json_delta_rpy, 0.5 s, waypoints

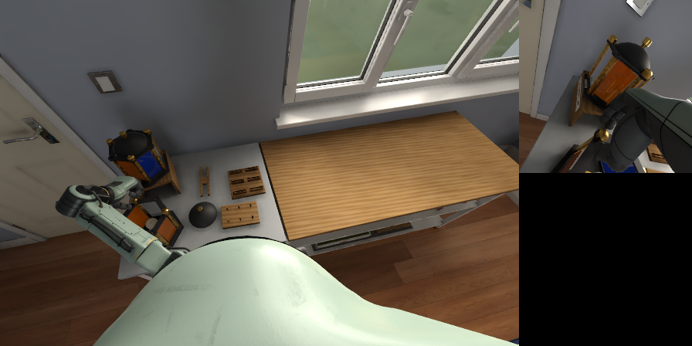R 572 408 929, 1 0 -100, 96 -28 1, 40, tips 21 26 146, 30 87 152, 8 84 150, -13 49 78. Base. Camera 99 -13 1667, 56 -10 -82, -18 -98 0

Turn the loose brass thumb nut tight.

{"arm": {"position": {"x": 1.1, "y": 0.5, "z": -0.6}, "rotation": {"roll": 0.0, "pitch": 0.1, "yaw": 0.2}, "grip": 0.33, "thumb": {"thumb_x": -1.2, "thumb_y": 1.4, "thumb_z": 1.4}, "index": {"index_x": 0.2, "index_y": -2.0, "index_z": -1.6}, "middle": {"middle_x": -0.2, "middle_y": 0.0, "middle_z": 0.0}, "ring": {"ring_x": 0.2, "ring_y": -0.2, "ring_z": 2.6}}}
